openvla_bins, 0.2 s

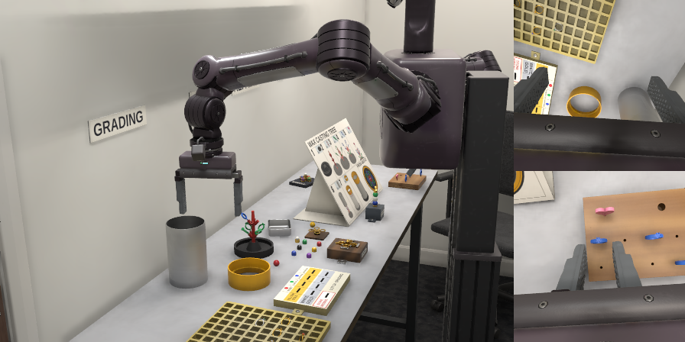R 579 1 2276, -43 78 45, 45 -25 86, 28. L -99 80 1287, 3 96 27, -98 -3 20, 110. Base. Camera 696, -2 -96 -27

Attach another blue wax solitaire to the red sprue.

124 135 131 128 128 128 65 128 128 128 128 128 128 255 128 128 128
